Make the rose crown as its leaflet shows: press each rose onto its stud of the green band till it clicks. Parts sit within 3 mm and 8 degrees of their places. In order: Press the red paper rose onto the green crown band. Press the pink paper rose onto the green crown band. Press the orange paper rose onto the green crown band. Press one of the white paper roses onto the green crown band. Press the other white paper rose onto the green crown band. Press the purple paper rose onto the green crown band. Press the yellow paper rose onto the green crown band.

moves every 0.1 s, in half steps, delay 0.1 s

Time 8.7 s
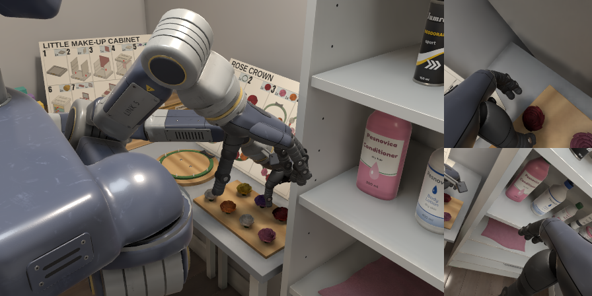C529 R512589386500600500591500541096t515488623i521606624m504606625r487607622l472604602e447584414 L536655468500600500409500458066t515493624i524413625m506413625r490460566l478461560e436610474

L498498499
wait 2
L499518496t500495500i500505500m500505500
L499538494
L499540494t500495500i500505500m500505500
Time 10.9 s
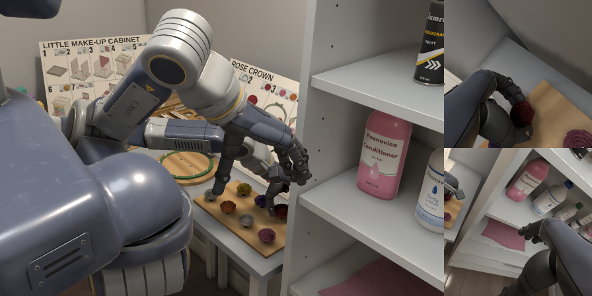C529 R512589386500600500591500541096t515488623i521606624m504606625r487607622l472604602e447584414 L536659467500600500409500458039t515482625i524429625m507428626r490460561l479460555e435612474

L471442518t501489498l500500498
L447448534r500499497l500500498e453482533
L422468551m499506498r500499497l500499498e425498538
L407488563t501488498i499505499e406510536
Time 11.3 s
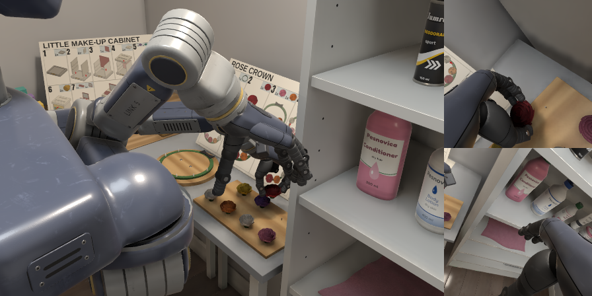C529 R512589386500600500591500541096t515488623i521606624m504606625r487607622l472604602e447583414 L525649474500600500409500458038t516482624i524429625m506428626r490459558l479460553e425609480

L399498565500500500500t500487498m500507498r500499498l500499499e398512530
L399500565l500499499
L401500564r499499499
L401500564r499499499e403512502
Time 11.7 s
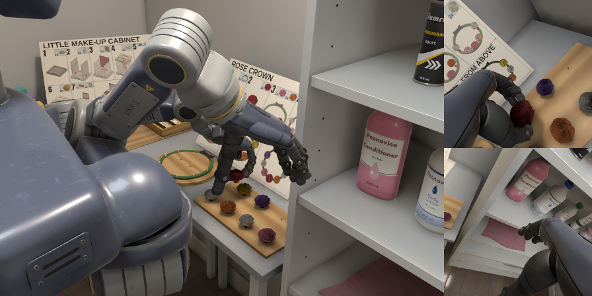C529 R512589386500600500591500541096t515488623i521606624m504606625r487607622l472604602e447583414 L502648489501600501409501458038t516482624i524429625m507428626r490458556l478459551e401613484

L400500563e404506498
L401498564e411506490
L401498564e417508484
L403498564e423506480
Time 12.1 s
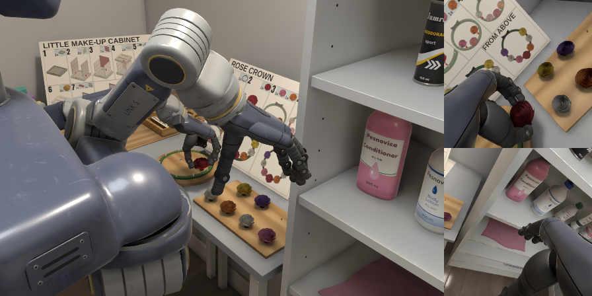C529 R512589386500600500591500541096t515488623i521606624m504606625r487607622l472604602e447584414 L480648504500600500409501458038t515482624i524429625m507428626r490458556l478459551e380615482

L408498559e434506477
L417498554e445504479
L431502544e458502482
L447506534
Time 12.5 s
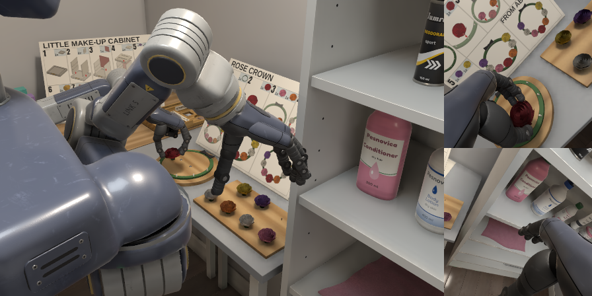C529 R512589386500600500591500541096t515488623i521606624m504606625r487607622l472604602e447583414 L461649516500600500409500458038t515482624i524429625m507428626r490458556l478459551e367616477

L468510521
L484512508
L494508501
hold
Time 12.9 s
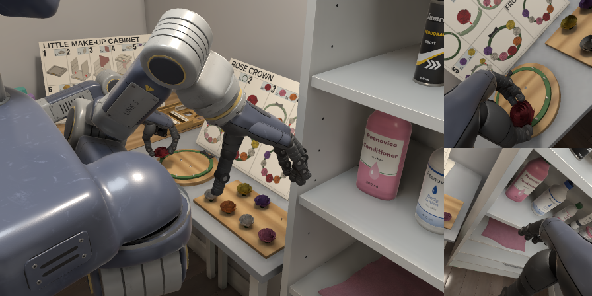C529 R512589386500600500591500541096t515488623i521606624m504606625r487607622l472604602e447583414 L456651520500600500409500458038t515482624i524429625m507428626r490458556l478459551e365617475

hold
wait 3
L501496496
hold
hold
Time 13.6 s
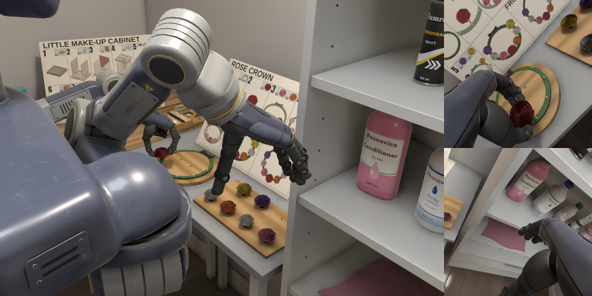C529 R512589386500600500591500541096t515488623i521606624m504606625r487607622l472604602e447583414 L456651519500600500409500458038t515482624i524429625m507428626r490458556l478459551e365617475

hold
L503514497501498504500
L506530499500498508500
L504532499500500508500
L501526498
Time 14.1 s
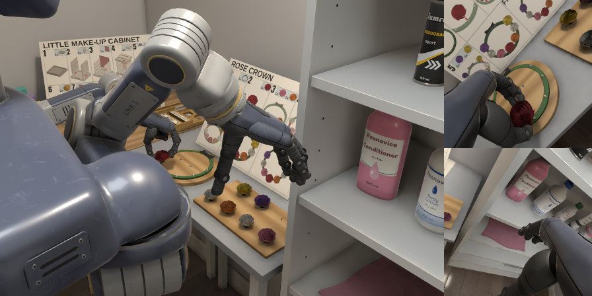C529 R512589386500600500591500541096t515488623i521606624m504606625r487607622l472604602e447583414 L457656520496600500410496457038t515482624i524429625m507428626r490458556l478459551e367618475

L501518496500500502500
L501514498
L501510498
L500506498
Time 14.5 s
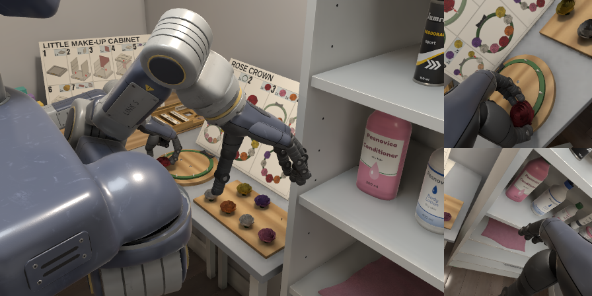C529 R512589386500600500591500541096t515488623i521606624m504606625r487607622l472604602e447583414 L457660520494600500410495457038t515482624i524429625m507428626r490458556l478459551e367620475

L500502498
hold
hold
L499502496t500484497i499506499m499508498r500499500
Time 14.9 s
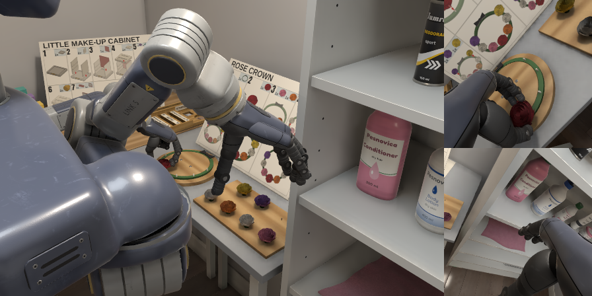C529 R512589386500600500591500541096t515488623i521606624m504606625r487607622l472604602e447583414 L457661520494600500410495457038t515482624i524429625m507428626r490458556l478459551e367620475

L500506498t501474494i499511498m499512496r500500501l500500501e500498502
L500508498t502469491i499514496m499515494
L501508498
L501508496t502468491i498515496m500516495r500499499l501500499
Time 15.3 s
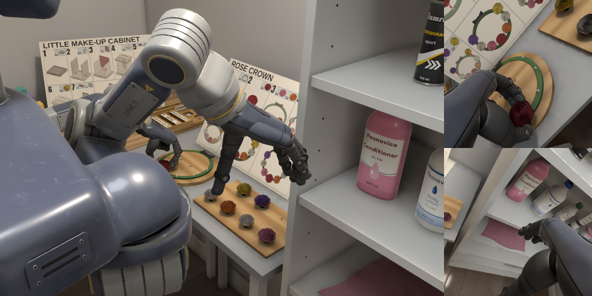C529 R512589386500600500591500541096t515488623i521606624m504606625r487607622l472604602e447583414 L457662520495600500410495457036t515481624i524430625m506429625r490458557l478459552e367620475

L501508496i498514497
L500508498
L500506498
L500500498
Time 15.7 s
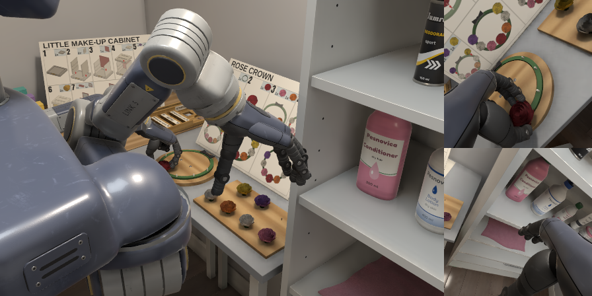C529 R512589386500600500591500541096t515488623i521606624m504606625r487607622l472604602e447584414 L457663520495600501410495457036t515481624i524431625m506429625r490457556l478459551e367620474

L500494498
L501492498
L501492496
hold
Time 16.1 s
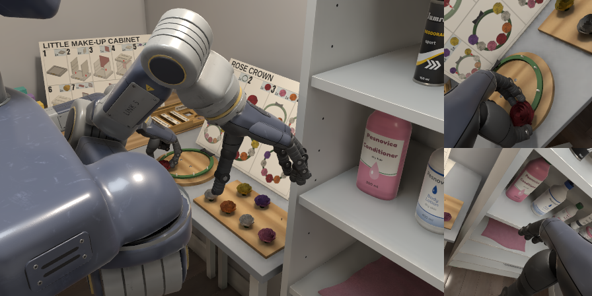C529 R512589386500600499591500541096t515488623i521606624m504606625r487607622l472604602e447584414 L457662520494600500410495457036t515481625i524431625m506429625r490457556l478459551e367620475

hold
hold
hold
Lt501483497i499507499m500508498
L500500498t499500500i500501500m500501500
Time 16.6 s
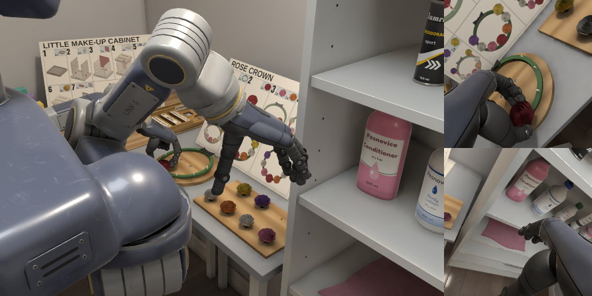C529 R512589386500600500591500541096t515488623i521606624m504606625r487607622l472604602e447583414 L457661520494600500410495457037t515481625i524430626m506428626r490457556l478459551e367620475

Lt500501500i500499500m500499500
L500500498t500502500i500497500m500497500
Lt500502500i500496500m500496500
L501496498t500506499i500491499m500492499r500501502l500501501
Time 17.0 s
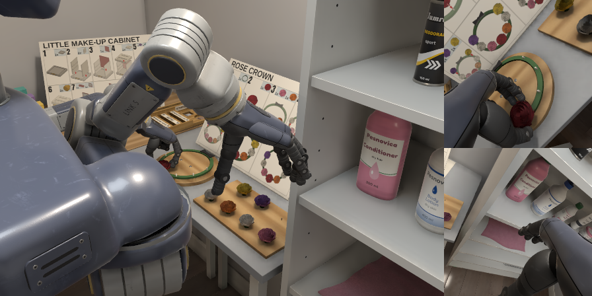C529 R512589386500600500591500541096t515488623i521606624m504606625r487607622l472604602e447583414 L457662520494600500410495457042t515484625i524428626m506426626r490457556l478459551e367620475

L501488498t500509499i500487499m500489499r500500504l500502505
L501476496t501507500i499490500r500501504
L504460493m500496500r500503504
L511448485t500501500r500502504e504472516
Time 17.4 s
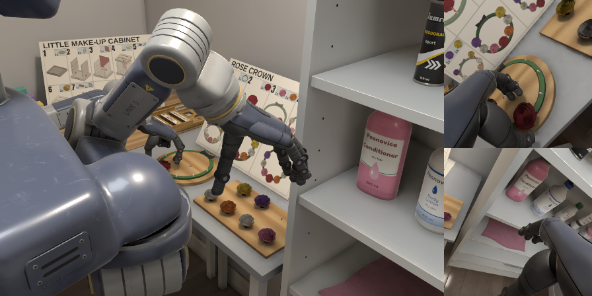C529 R512589386500600500591500541096t515488623i521606624m504606625r487607622l472604602e447584414 L457657519495600500410495457062t515492624i524415625m506415625r490459561l478461555e367618476

L531458461500502500500t500499500r500501505l501500502e515476517
L556472438500504500500e529488517
L573486422500504498500e544496518
L579496412500506498500r500500501l500500502e552500518
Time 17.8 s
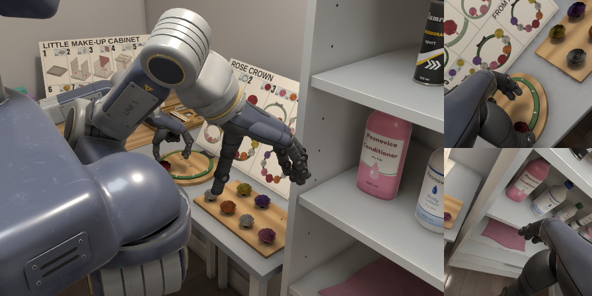C529 R512589386500600500591500541096t515488623i521606624m504606625r487607622l472604602e447583414 L469650507495600500409496459062t515492624i523415626m506415625r490460565l479461557e373615480

L580500409500506498500e560502516
L581498411500506498500e568500516
L580498409500508498500e573500512
L580500409501508498500e579500509
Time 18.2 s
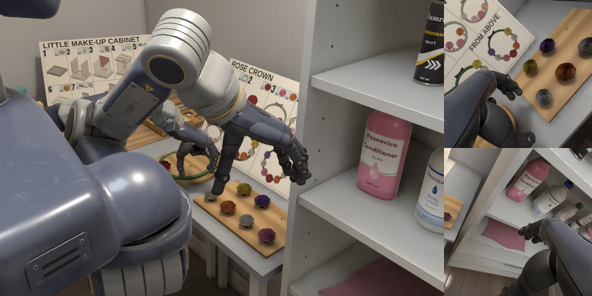C529 R512589386500600500591500541096t515488623i521606624m504606625r487607622l472604602e447584414 L487650488496600500407497464061t515492624i523415626m506415625r490460566l478461559e388615483

L580500409501506498500e584496505
L580498409500506498500e588498498
L581498411499508496500e591498491
L581500411499508496500e593496485
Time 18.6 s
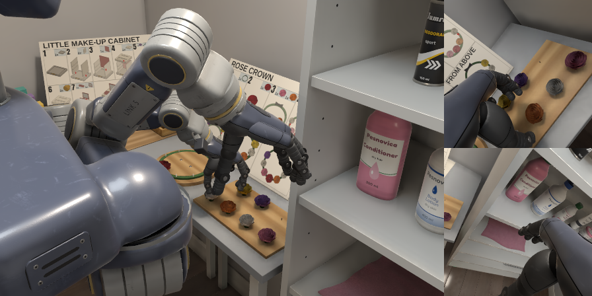C529 R512589386500600500591500541096t515488623i521606624m504606625r487607622l472604602e447584414 L503650471497600500405498469061t515492624i523415626m506415625r490460566l478461559e402614484

L579498412500506498500e595494478
L576498417501506498500e588492473
L562508428e571498472
L546516447500504498500e549504475
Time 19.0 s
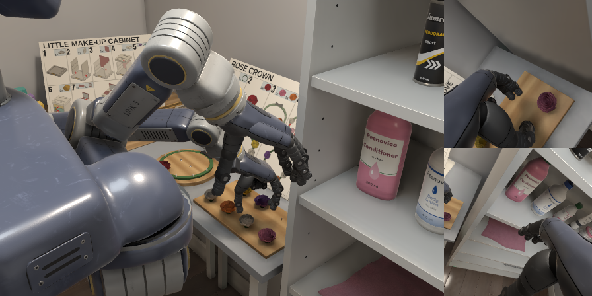C529 R512589386500600500591500541096t515488623i521606624m504606625r487607622l472604602e447584414 L522651451499600500404499473061t515491624i523415626m506415625r490460566l478461559e427612478

L525522469e525510483
L509522487e506510492
L501514496
hold
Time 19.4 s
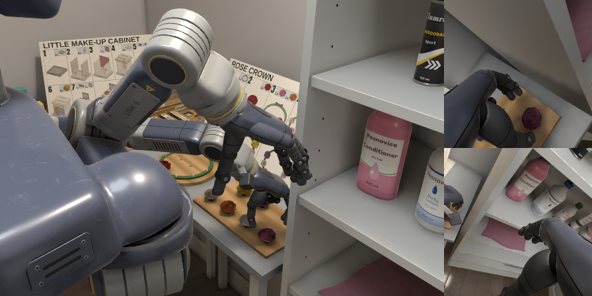C529 R512589386500600500591500541096t515488623i521606624m504606625r487607622l472604602e447584414 L526655447499600500403499475061t515491624i523415626m506415625r490460566l478461559e431613476

hold
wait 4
L498500500
hold
hold
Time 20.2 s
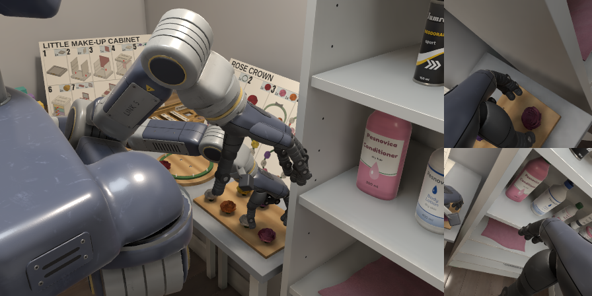C529 R512589386500600500591500541096t515488623i521606624m504606625r487607622l472604602e447584414 L526656447499600500403499475061t515491624i523415626m506415625r490460566l478461559e430614476

hold
L500516498t500495500i500505500m500505500
L500532498501500498500
L500534498t500495500m500505500
L498528499500500500500t500496500i500505500m500505500
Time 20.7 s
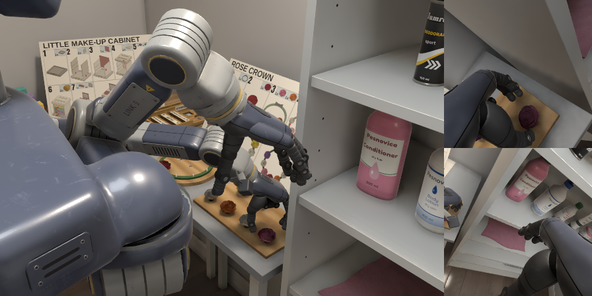C529 R512589386500600500591500541096t515488623i521606624m504606625r487607622l472604602e447584414 L526659447500600500403500475055t515488624i523419626m506419625r490460566l478461559e430616475

L498518499t500496500i500505500m500505500
L500508498t500496500i500505500m500505500
L500504498t500496500i500505500m500505500
Lt500496500i500505500m500505500
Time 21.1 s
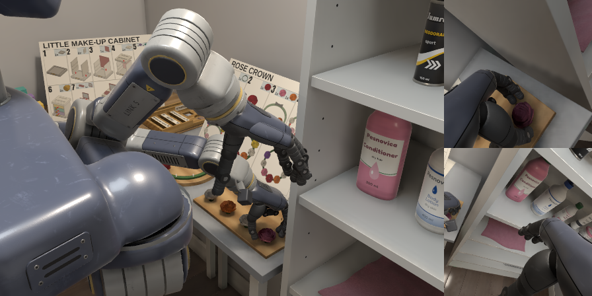C529 R512589386500600500591500541096t515488623i521606624m504606625r487607622l472604602e447584414 L526664447500600500403500475043t515483624i523425626m506425625r490460566l478461559e429619474

Lt500496500i500506500m500505500
Lt500496500i500506500m500505500
Lt500501500i500506500m501500500
L500498498t500497500i500501500m500501500
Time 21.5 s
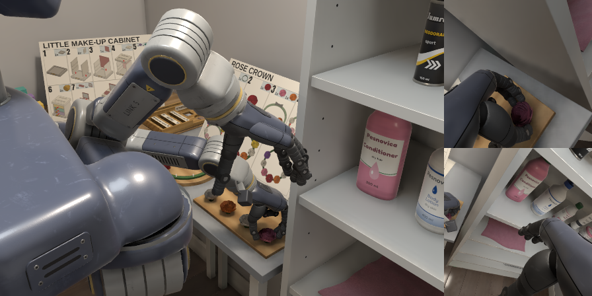C529 R512589386500600500591500541096t515488623i521606624m504606625r487607622l472604602e447584414 L526664447500600500403500475035t515481625i524431626m506430626r490460566l478461559e429619474

Lt500492499i500502499m500502499r500500499
Lt501486497i499503498m500505498r500500497l501500497
L500496498i499505498m500506498
L500488498t501488498i499507499m500507499r500500497
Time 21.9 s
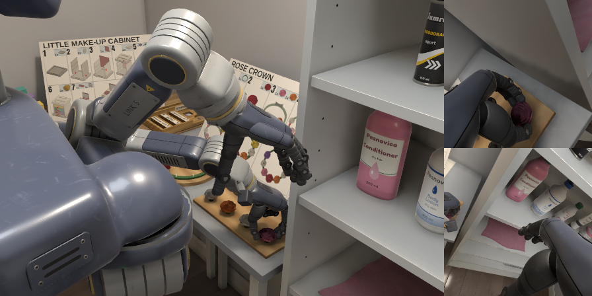C529 R512589386500600500591500541096t515488623i521606624m504606625r487607622l472604602e447584414 L526664447500600500403500475034t515479624i524431625m506430625r490460564l479461557e429619474

L500476498m500507498r500500497l501499498
L498458499l501499498e506476509
L495442503r500500497l500500498e503468514
L477440524t501487498r500500497l500500498e481472521
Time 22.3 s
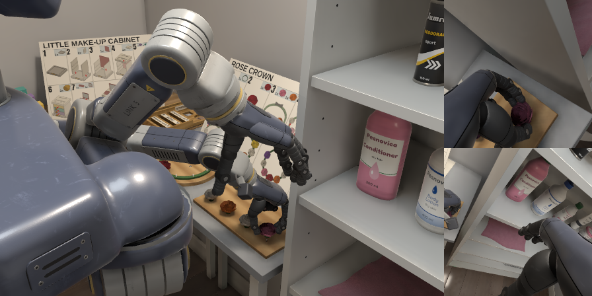C529 R512589386500600500591500541096t515488623i521606624m504606625r487607622l472604602e447584414 L526657447500600500403500475033t515480624i524432626m507431625r490460561l479460555e430614476

L457448548e454482528
L436468572m499505499r500499498l500499498e424494534
L423490586e407506530
L420498591e402512521
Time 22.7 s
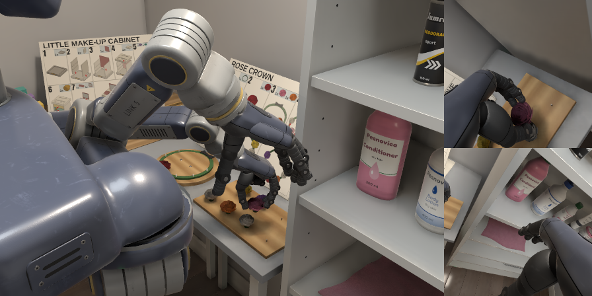C529 R512589386500600500591500541096t515488623i521606624m504606625r487607622l472604602e447584414 L515648460500600500403500475033t515479625i524432626m506431625r490459558l479459552e414612483

L420500591m500506498r500499499l500499499e404510512
L422500590e406510505
L422500590e413506499
L421498588r499499499e418504494
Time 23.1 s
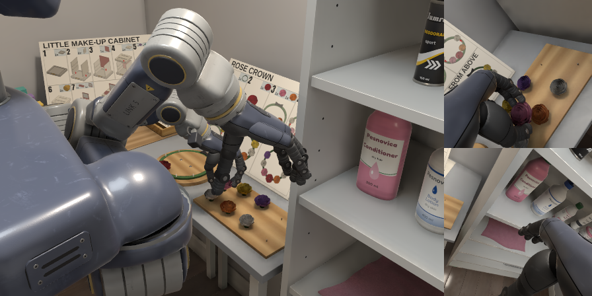C529 R512589386500600500591500541096t515488623i521606624m504606625r487607622l472604602e447584414 L496648481500600500403500475033t515479625i524432626m506431625r490458557l478458551e392615484

L422498590e425504490
L420498591e435502488
L420498591e443500488
L422498590e451498488
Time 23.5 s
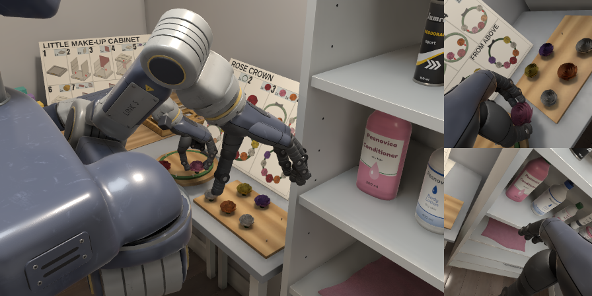C529 R512589386500600500591500541096t515488623i521606624m504606625r487607622l472604602e447584414 L478648501500600500403500475033t515479625i524432626m506431625r490458556l478458551e377615481

L423498588e462498489
L426498583e471496491
L433500577e480494495
L444502564e489496497
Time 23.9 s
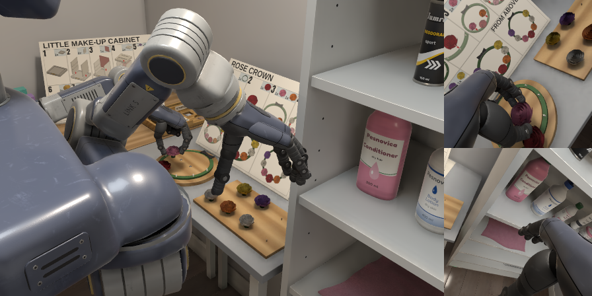C529 R512589386500600500591500541096t515488623i521606624m504606625r487607622l472604602e447583414 L461648521500600500403500475033t515479625i524432626m506431625r490458556l478458551e370615478

L458506548e496498499
L474510529
L485512512
L495508503
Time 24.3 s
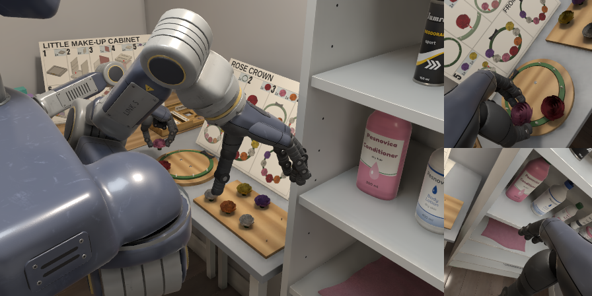C529 R512589386500600500591500541096t515488623i521606624m504606625r487607622l472604602e447583414 L453650530500600500403500475033t515479625i524432626m506431625r490458556l478458551e369615478

hold
L501498496
hold
L500500498
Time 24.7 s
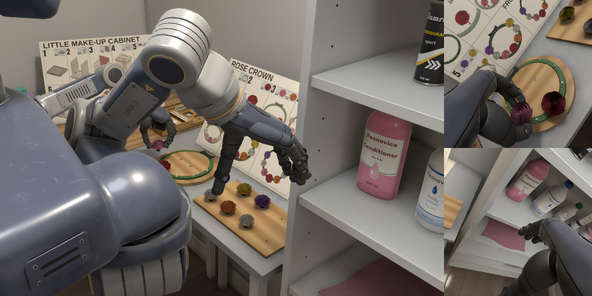C529 R512589386500600500591500541096t515488623i521606624m504606625r487607622l472604602e447583414 L452651531500600500403500475033t515479625i524432626m506431625r490458556l478458551e369615478

L500514498
L501528498
L501532498
L501528498
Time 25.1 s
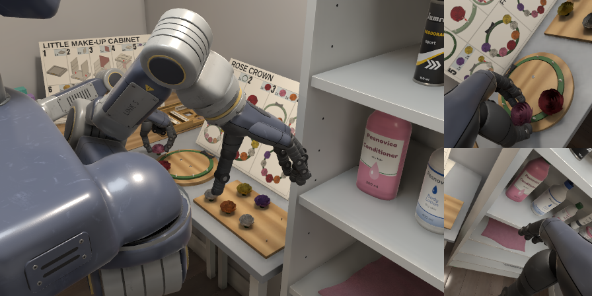C529 R512589386500600500591500541096t515488623i521606624m504606625r487607622l472604602e447583414 L452657531500600500403500475033t515479625i524432626m506431625r490458556l478458551e369618477

L500520498
L500512498
L499510496
L501508496
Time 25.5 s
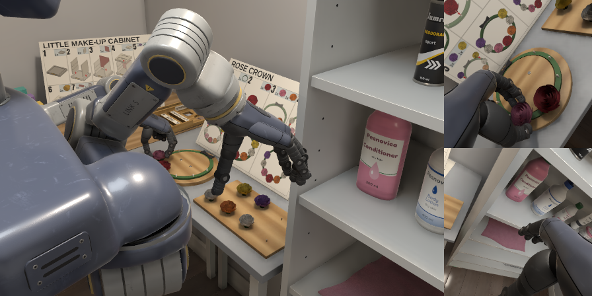C529 R512589386500600500591500541096t515488623i521606624m504606625r487607622l472604602e447583414 L452661531500600500403500475033t515479625i524432626m506431625r490458556l478458551e370620476

hold
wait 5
L501496496
hold
hold
